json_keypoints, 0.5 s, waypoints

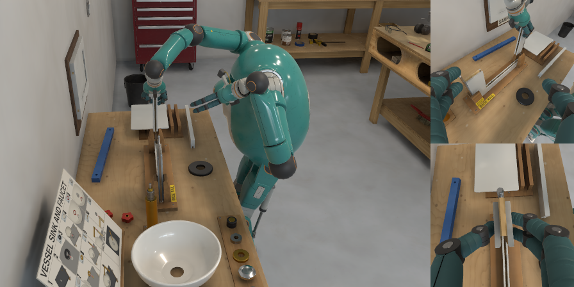R 454 47 287, 7 -57 -82, -99 -12 0, 13, tips 0 -14 144, 12 16 146, -12 16 146. L 242 360 433, 64 -55 -54, -66 -75 0, 109, tips 0 64 145, 12 -63 147, -12 -63 147. Base. Camera 299 1714 1069, -6 -86 -51, -100 5 3
{"right": {"points": [445.9, 115.1, 385.6, 470.5, 48.7, 287.3, 438.0, 44.8, 287.3], "thumb": [0.0, -14.2, 144.2], "index": [11.5, 15.5, 146.0], "middle": [-11.5, 15.8, 145.7]}, "left": {"points": [165.8, 426.5, 497.4, 199.7, 311.4, 432.9, 284.6, 408.7, 433.1], "thumb": [0.0, 63.7, 145.5], "index": [11.5, -62.5, 146.8], "middle": [-11.5, -62.5, 146.8]}, "base": [0.0, 0.0, 0.000]}

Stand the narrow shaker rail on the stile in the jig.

{"right": {"points": [452.2, 109.0, 336.3, 466.3, 40.8, 238.1, 446.4, 38.9, 238.6], "thumb": [0.0, 10.0, 131.1], "index": [11.5, -4.7, 137.2], "middle": [-11.5, -4.2, 137.1]}, "left": {"points": [166.0, 426.4, 497.3, 199.6, 310.9, 432.9, 285.0, 408.8, 433.0], "thumb": [0.0, 64.2, 145.9], "index": [11.5, -62.9, 146.7], "middle": [-11.5, -62.9, 146.7]}, "base": [0.0, 0.2, 0.000]}
